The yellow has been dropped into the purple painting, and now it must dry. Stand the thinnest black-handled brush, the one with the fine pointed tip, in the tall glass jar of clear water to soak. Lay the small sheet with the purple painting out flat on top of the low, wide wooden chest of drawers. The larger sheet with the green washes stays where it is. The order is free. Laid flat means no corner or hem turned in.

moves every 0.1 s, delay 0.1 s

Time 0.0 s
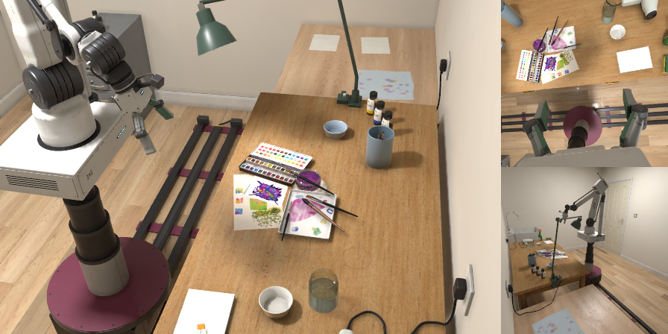C538 R436695534540592497481505402126e335579614

hold
R500502500
R500507500e500507500
R500515500e500516500
R500524500e500524500
R500531500e502527498
R500534500e503528497
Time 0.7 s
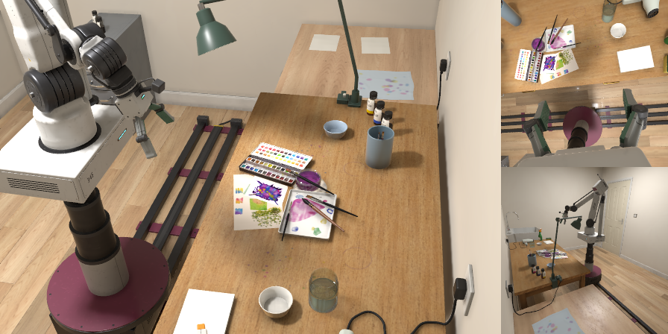C538 R436700534540592497481505402126e335583614

R500532500e502528498
R500530500e501528499
R500528500e500528500
R500529500e501528499
R500528500e500528500
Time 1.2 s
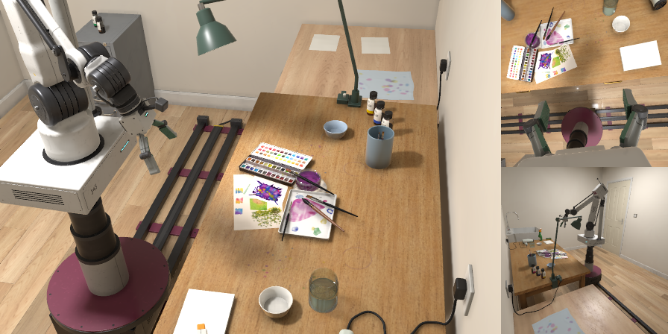C538 R436712534540592497481505402126e335594613

R500527500e500528500
R500527500e500528500
R500527500e500528500
R500525500e498529502
R500518500e496526504
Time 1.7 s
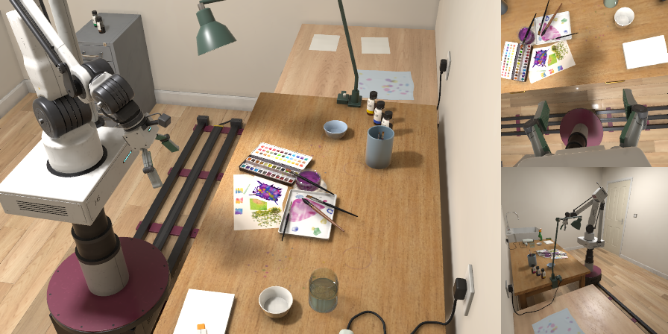C538 R436723534540592497481505402126e335605613

R500510500
hold
hold
hold
hold
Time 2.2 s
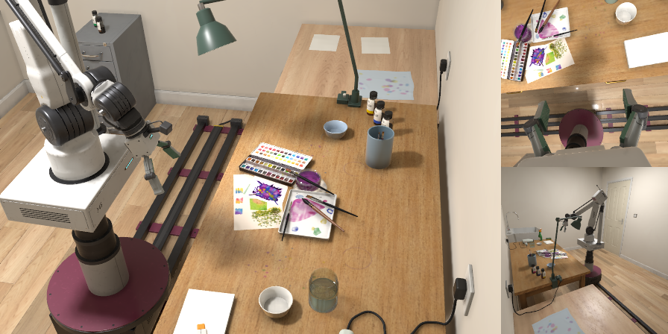C538 R436728534540592497481505402126e334611614

hold
B500498503
B500492508
B500485516
B500478524
B499471532
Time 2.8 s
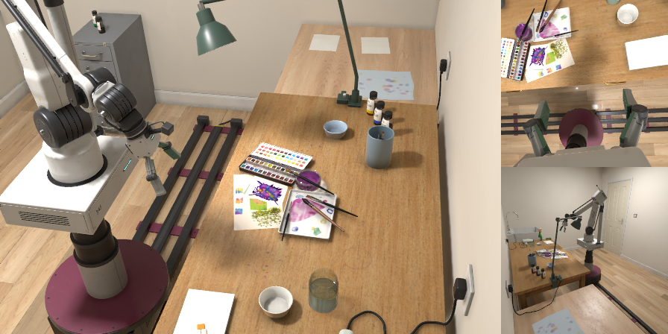C538 R437728533540592498484505401126e333611611

B498464538
B497458544
B495452550
B493447556
B490442560
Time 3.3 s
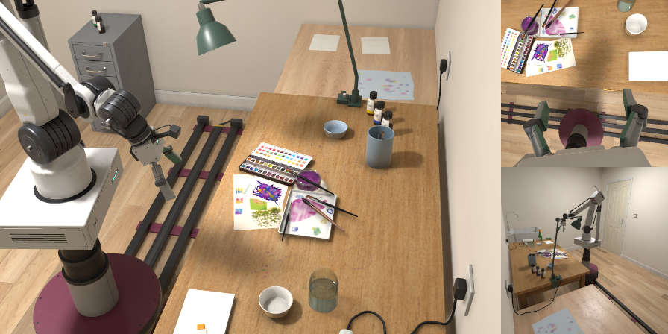C538 R441728528540592504501504400126e326611589

B486439563
B482436566
B478435568
B475435569
B472436569
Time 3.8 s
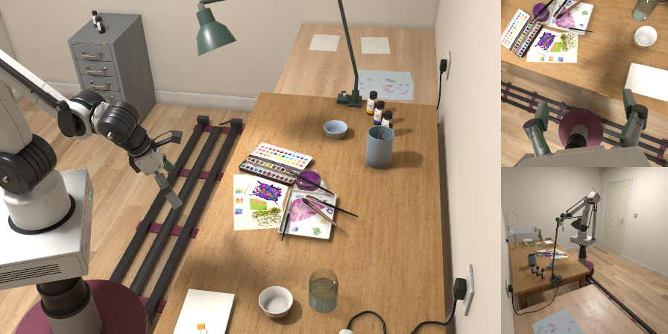C538 R440728520537592514525504403126e315611552

B468438569
B465442567
B464446564
B465451561
B465457558
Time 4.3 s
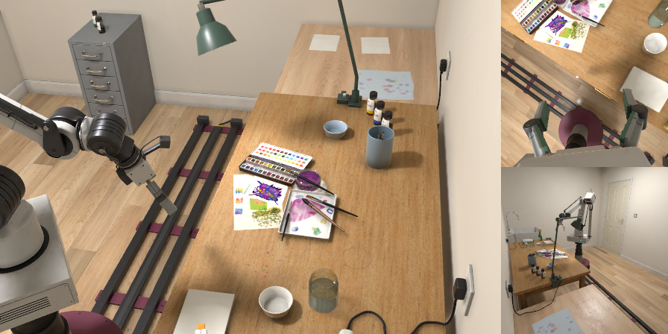C538 R433728514532592523549504413126e305611512

B466463553
B468468547
B472473541
B476479534
B480484527
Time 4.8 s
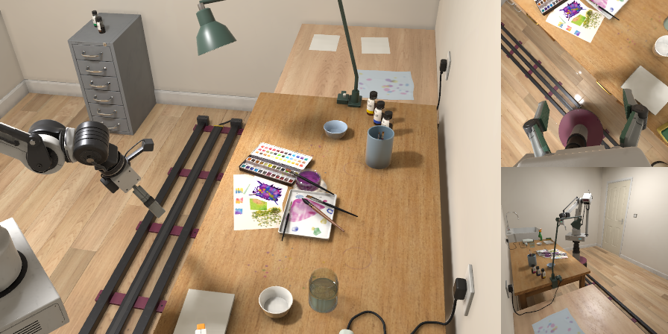C538 R423728510528592529564505424126e297611483

B486488520
B491493513
hold
hold
hold
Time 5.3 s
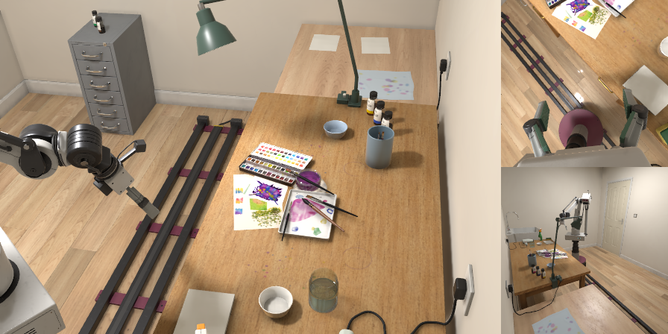C538 R419728509526592530568505427126e295611474

hold
hold
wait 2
R506502501500499499460
R513504502501497499460
R528509504502495498460
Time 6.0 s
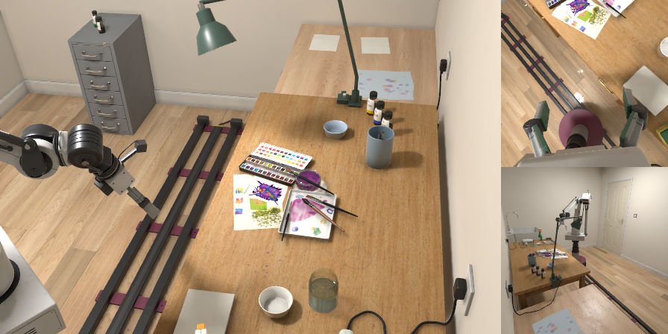C538 R420728509526592530569505427126e296611474

R541513505504492497460
R554518507505490496460
R563521509506488495460
R570523510506487494460
R573524510506487494460
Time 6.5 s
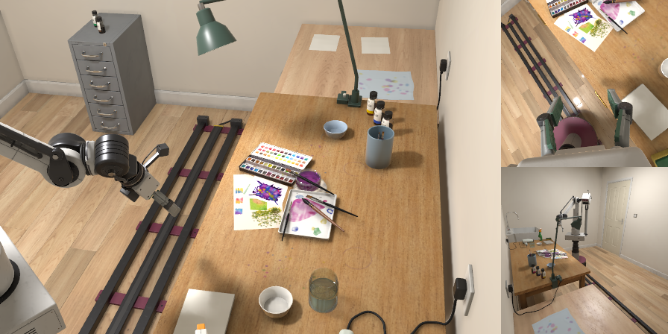C538 R436733511526589538576505435086e318609477

R574524510507486494460
R575524510507486494460
R575525510507486494471
R575525510507486494500
R574524510508486494500
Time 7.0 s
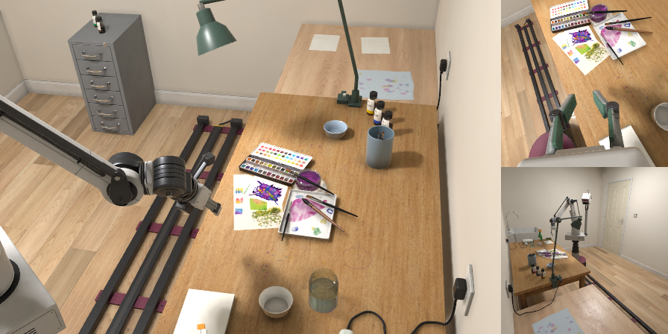C538 R465743516524583551588504452028e354616479

R574524510508487495500
R573524510508487495500
R571525510508487495500
R563528510507488496500
R553530511506491497500
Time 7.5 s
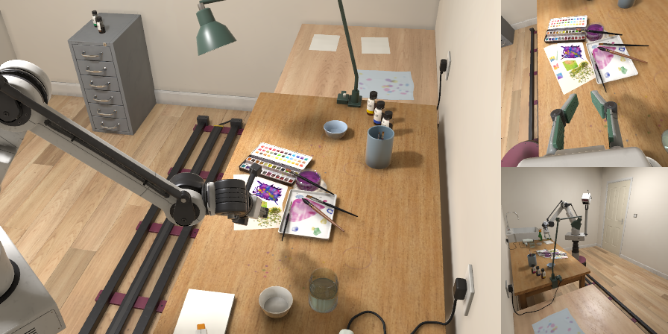C538 R495752520519575563595502470028e385633478

R538533511504494497500
R525534512503496498500
R513533511
R507531510
R503525508
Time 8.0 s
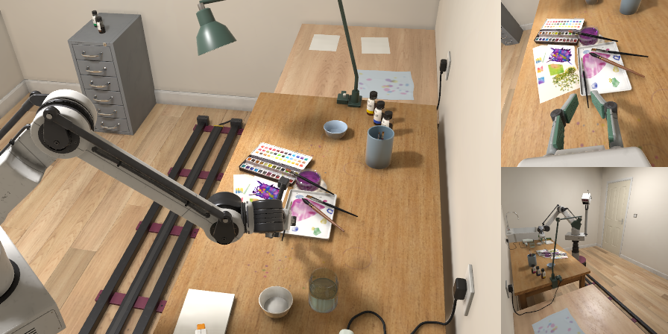C538 R510765524515571569598500479028e402650479

R502518506
hold
hold
hold
R500501500
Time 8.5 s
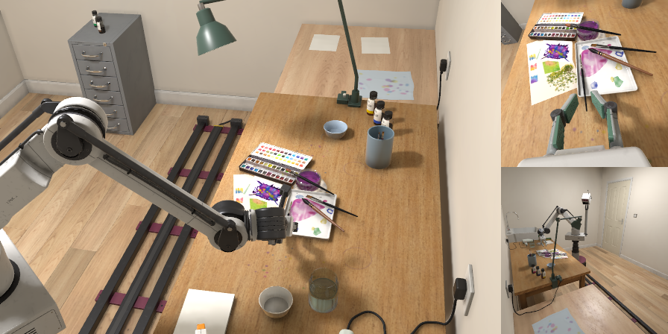C538 R511772526515570569598500479028e405654480

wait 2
R500503501
R500507501
R499514503
R499519503500500500490
R499521503
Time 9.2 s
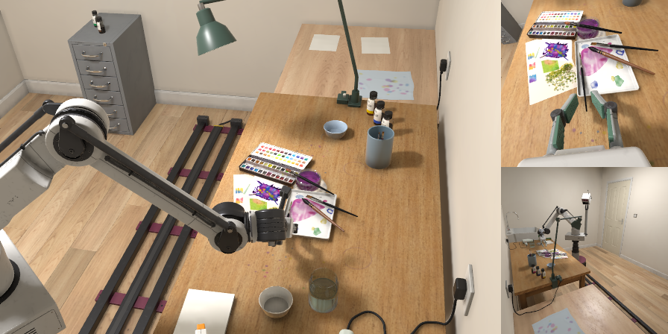C538 R511774527515570569598500479028e406655480

R499520502
R500516502
R500511501
hold
R500503500
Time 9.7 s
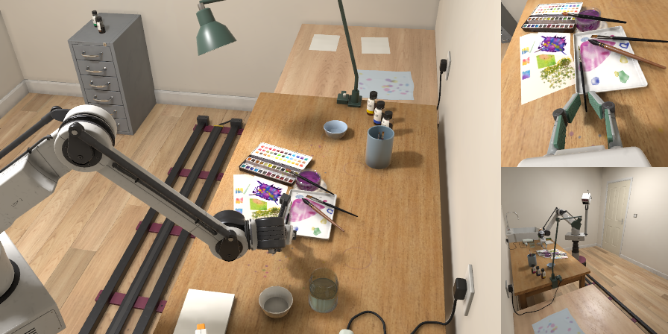C538 R511781528515570569598500479018e409660481

hold
R500501500500500500482
hold
hold
hold
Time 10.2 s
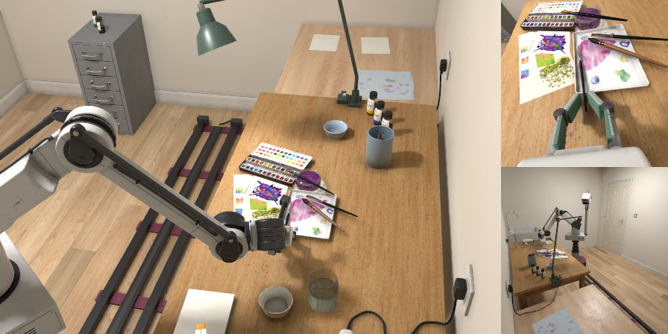C538 R511782528515570569598500479009e409660481

hold
hold
hold
hold
R500496500
R500491500
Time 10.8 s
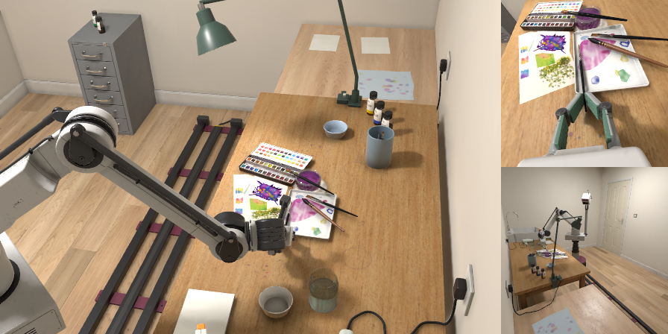C538 R511782528515570569598500479004e409660481

R500482499
R500474498499500498500
R502465492498499494500
R505460484496497488500
R508457472492494479500
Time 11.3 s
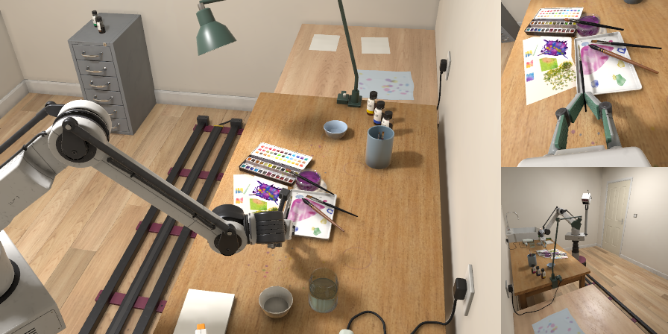C538 R511775527516571569598498479004e406655480

R511455461488491472500
R513455453484490467500
R514455449480489465500
R515456448477488466500
R515456446474487467500
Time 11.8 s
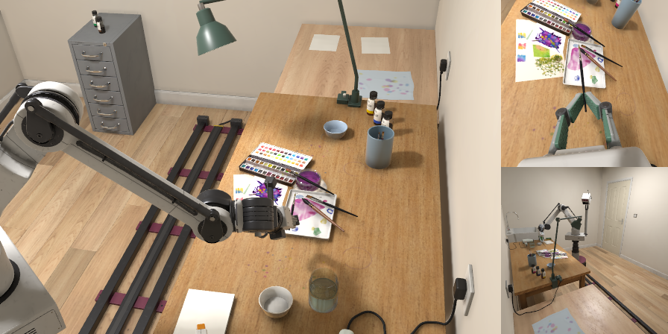C538 R515757512535572560592461494004e394641476

R515456445470487469500
R515455444467487471500
R515455444465487475500
R515456445464487478500
R515455444462487482500
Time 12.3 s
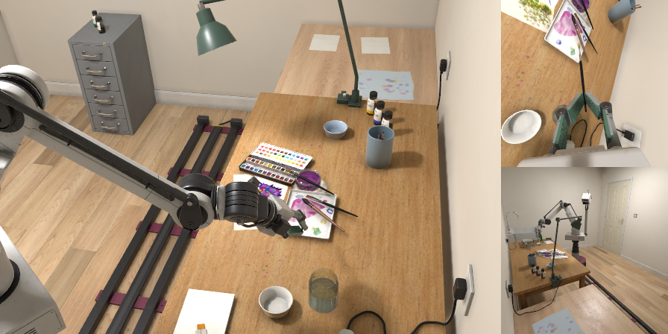C538 R521740490556573539566432532004e381630473

R515455443460487485500
R514457445460487488500
R513462450462488491500
R511471458468490495500
R508480468475493497500
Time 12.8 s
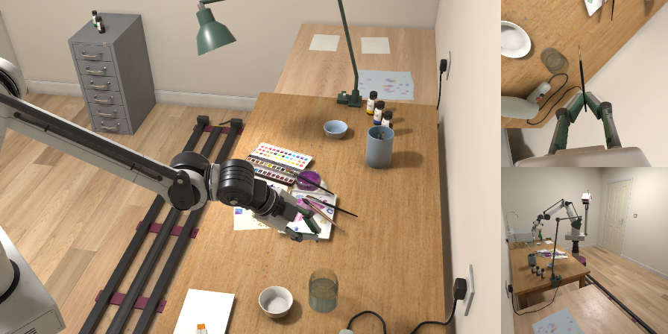C538 R527723468566574511544450575004e372625472

R506490479484496498500
R503498488491498499500
hold
hold
hold
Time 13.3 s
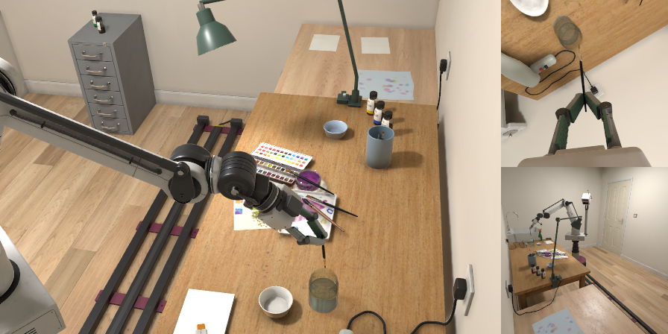C538 R529718460568573499537467587004e371624472

hold
R501503501
R500506501
R500514501
R500522501501502500500
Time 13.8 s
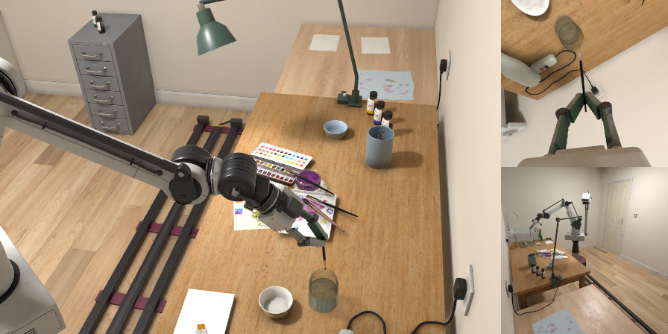C538 R529719460568573498537468587004e372624472

R500531502503503500500
R500537502504504500500
R500539503504504501500
R500540503504504501500
R500537502503503501500
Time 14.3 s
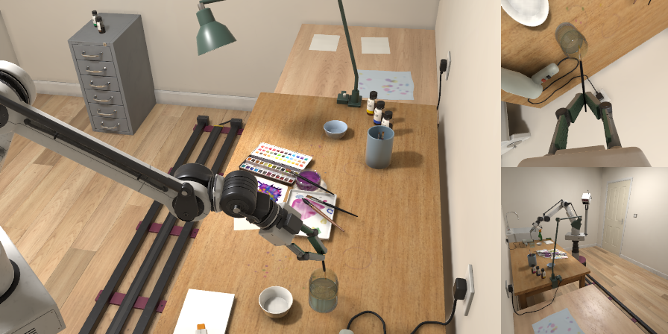C538 R529732460568573498541464584004e377628471

R500533502502503500500
R500527501
R500521501501501500500
R500514500
R500509500500500500539
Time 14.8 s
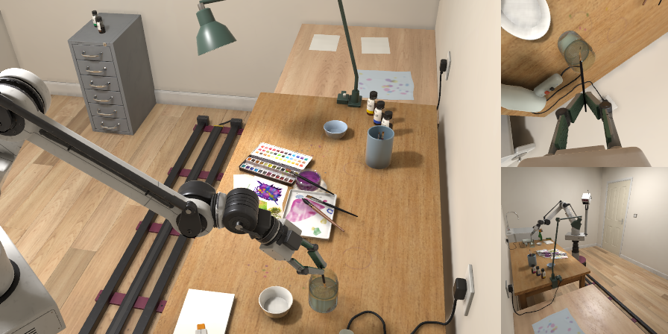C538 R529744461568573498543462582004e383632471

R500505500
R500503500500500500500
R500501500
hold
hold
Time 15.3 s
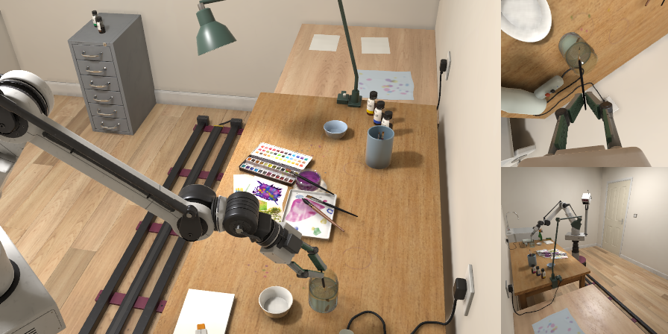C538 R529746461568573498543462582012e384633471

hold
hold
hold
hold
hold
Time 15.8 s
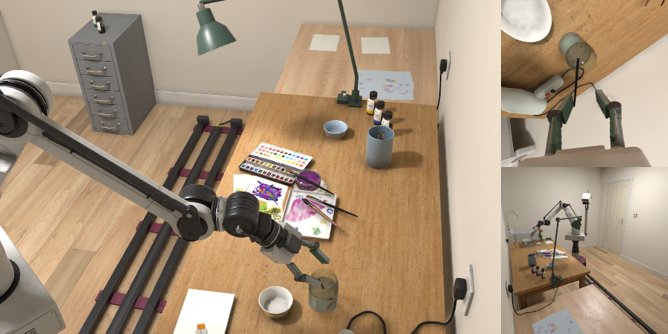C538 R529746461568573498543462582045e384633471

hold
R498497500
R494492500
R488484501
R483478503499499500491
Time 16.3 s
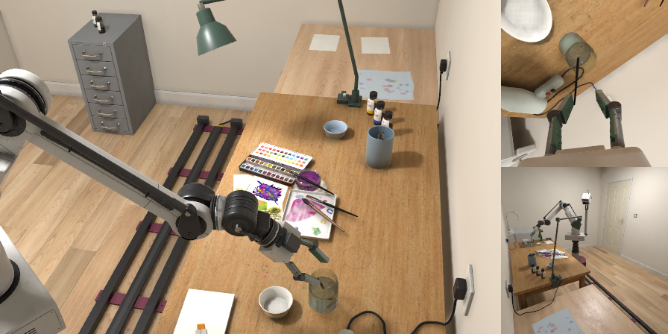C538 R528744461568573498543462582045e383632471

R479477511496496500500
R477480522492493500500
R478490537487487500500
R479500551481483501500
R481509564476478501500
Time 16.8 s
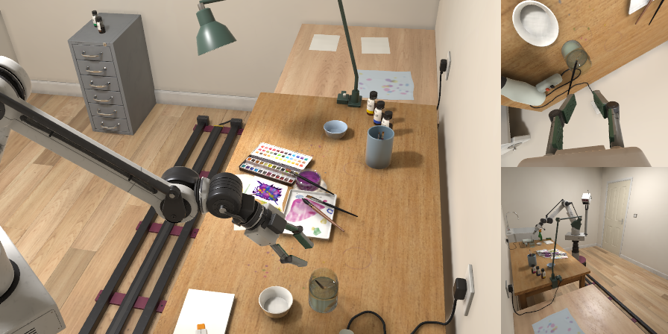C538 R520737469568573497535470589036e374626474

R482515572473475501500
R482518576472474501500
R483520576472474502500
R483519576472474502500
R483519576471474503500
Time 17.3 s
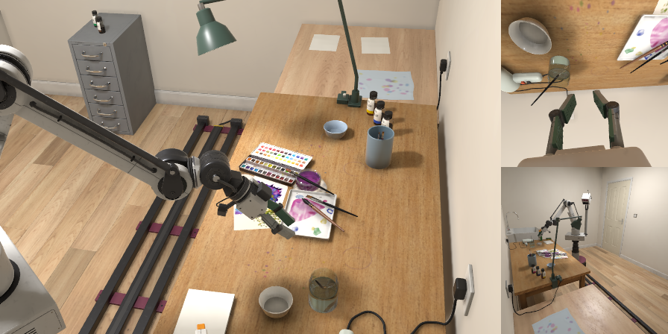C538 R513743497568573493503507600036e373625485

R483520577471473503500
R483520578471473503500
R482520578471473503500
R483520578471474504500
R483519577471474504500
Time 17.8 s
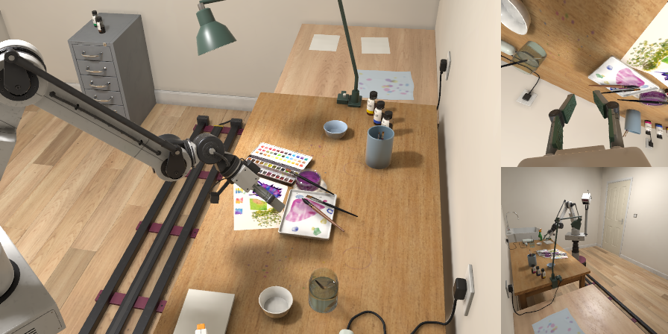C538 R506751528569572489467544583036e376629499

R483519576471474505500
R483520577471474505500
R483520577472474505500
R485523571474477505500
R487525561477480505500
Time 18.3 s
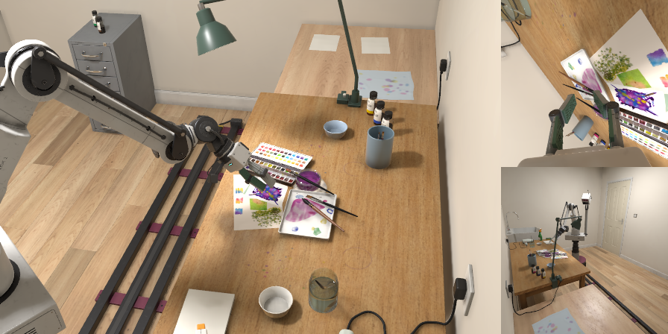C538 R500759559569571485440567543036e378637516

R492529545483485504500
R497533531488489503500
R501534516
R503534507
R503527502
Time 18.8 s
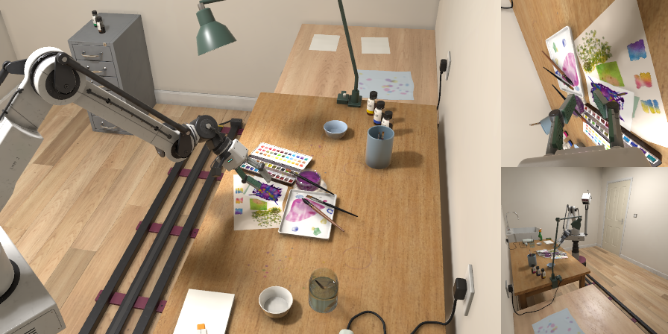C538 R498771574569571483432571518036e382647528

R503519500
R502511500
hold
hold
hold
